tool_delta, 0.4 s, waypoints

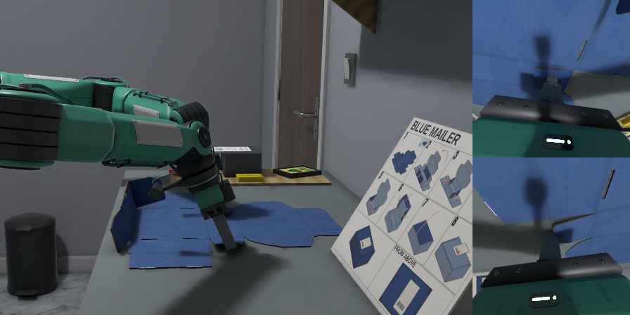R -6 373 1103, 40 92 2, -10 3 99, 0. L -47 373 1377, 28 96 3, -11 0 99, 0. Base. Camera 1255, 0 19 98, 100 -2 0

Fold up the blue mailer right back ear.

R494514479504494515500 L504498511501501500501 B500500500
